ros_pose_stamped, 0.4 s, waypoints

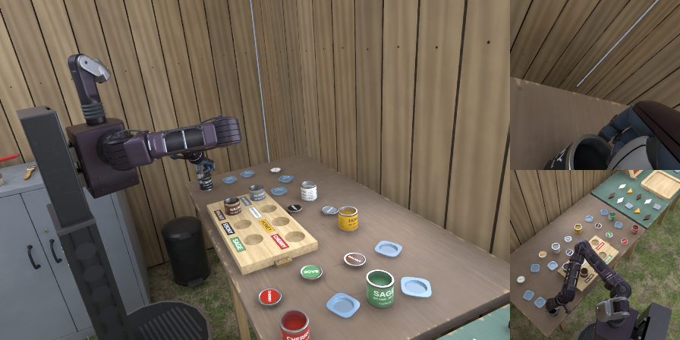R 391 6 868, 0 1 -100, 83 56 0, 36, tips 13 6 105, 13 72 106, 5 37 62, -8 34 55, -18 33 50. Base. Camera -158 -1182 1374, 52 77 -36, 79 -59 -12
pose: {position: {x: 0.3914, y: 0.0056, z: 0.8676}, orientation: {x: -0.469, y: -0.883, z: -0.002, w: 0.002}}
gripper: {position: 0.0355}
thumb: {thumb_x: 0.0125, thumb_y: 0.0062, thumb_z: 0.1046}
index: {index_x: 0.0129, index_y: 0.0720, index_z: 0.1056}
middle: {middle_x: 0.0051, middle_y: 0.0367, middle_z: 0.0617}
ring: {ring_x: -0.0080, ring_y: 0.0339, ring_z: 0.0554}
little: {little_x: -0.0178, little_y: 0.0334, little_z: 0.0495}
base: {forward: 0.0000, left: 0.0000, turn_left: 0.000}

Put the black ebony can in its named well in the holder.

pose: {position: {x: 0.3917, y: 0.0037, z: 0.8744}, orientation: {x: -0.469, y: -0.883, z: -0.002, w: 0.002}}
gripper: {position: 0.0177}
thumb: {thumb_x: 0.0136, thumb_y: 0.0198, thumb_z: 0.1036}
index: {index_x: 0.0138, index_y: 0.0576, index_z: 0.1046}
middle: {middle_x: 0.0051, middle_y: 0.0367, middle_z: 0.0587}
ring: {ring_x: -0.0080, ring_y: 0.0339, ring_z: 0.0522}
little: {little_x: -0.0178, little_y: 0.0334, little_z: 0.0475}
